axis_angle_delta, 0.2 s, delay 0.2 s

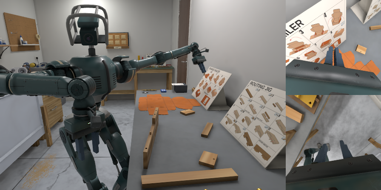R 469 -351 148, 0 -1 -100, -2 -100 1, 40. L 380 753 261, 50 -9 -86, -19 -98 0, 6. Base. Camera 924 -625 472, -62 74 -27, 77 64 -2

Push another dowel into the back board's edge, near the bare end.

right position: 0.0 0.1 0.1; rotation: -0.57 -0.82 0.02 0.1
left position: 0.0 0.1 0.0; rotation: -0.25 -0.08 -0.96 0.1; gripper: 0.0
base: 1.6 -1.3 0.7
